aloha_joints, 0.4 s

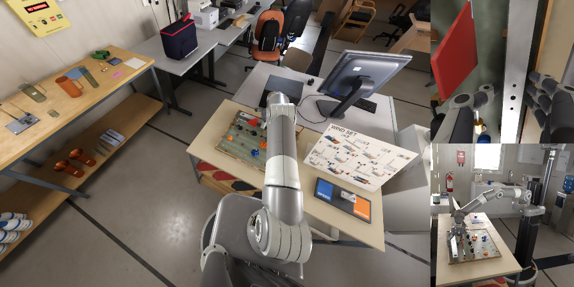R joints -5 77 -13 49 -1 58 -7, 816 -10 36, 10 -3 -99, 96 -24 10, 56, tips 0 -17 176, 30 63 178, 0 63 178, -30 63 178. Torso joints 869. Base. Camera 7 174 924, 52 14 -85, 25 -97 0
[-0.095, 1.346, -0.233, 0.855, -0.010, 1.007, -0.130, 0.37, 0.000, -0.017, 0.176, 0.030, 0.063, 0.178, 0.000, 0.063, 0.178, -0.030, 0.063, 0.178, 0.869, 0.000, 0.000, 0.000]

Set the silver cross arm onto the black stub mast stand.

[-0.095, 1.343, -0.232, 0.859, -0.008, 1.004, -0.129, 0.22, 0.000, -0.002, 0.170, 0.030, 0.050, 0.178, 0.000, 0.050, 0.178, -0.030, 0.050, 0.178, 0.869, 0.000, 0.000, 0.000]
